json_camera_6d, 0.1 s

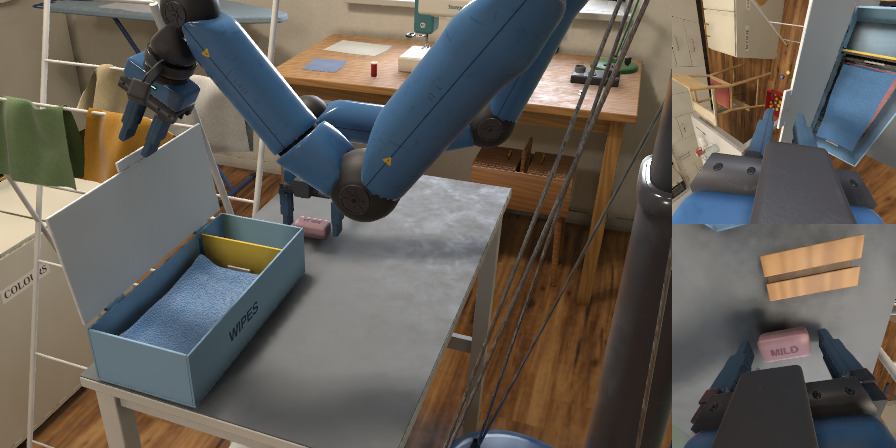R -46 -1 1365, 1 88 48, -93 -17 33, 94. L -288 -125 1017, -45 68 58, 81 58 -5, 30. Base. Camera 679, -1 -88 -48
{"right": {"position": [-0.046, -0.001, 1.365], "rotation": [-0.370, 0.452, -0.812, -0.929, -0.166, 0.331], "gripper": 0.094}, "left": {"position": [-0.288, -0.125, 1.017], "rotation": [0.372, -0.447, 0.814, 0.810, 0.584, -0.049], "gripper": 0.030}, "base": [0.000, 0.000, 0.000]}

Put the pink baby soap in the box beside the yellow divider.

{"right": {"position": [-0.046, 0.000, 1.365], "rotation": [-0.370, 0.452, -0.812, -0.929, -0.167, 0.330], "gripper": 0.063}, "left": {"position": [-0.288, -0.125, 1.017], "rotation": [0.372, -0.447, 0.814, 0.810, 0.584, -0.049], "gripper": 0.030}, "base": [0.000, 0.000, 0.000]}
